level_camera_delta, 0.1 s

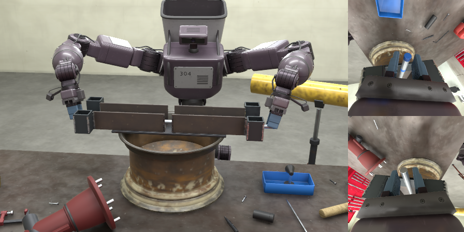R -388 581 1494, 21 94 -28, 12 26 96, 32. L 367 580 1398, -28 93 -22, -12 -27 -96, 32. Camera 1658, 0 36 93, 100 0 0

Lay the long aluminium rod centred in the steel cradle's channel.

R499500500 L501500500500500500501
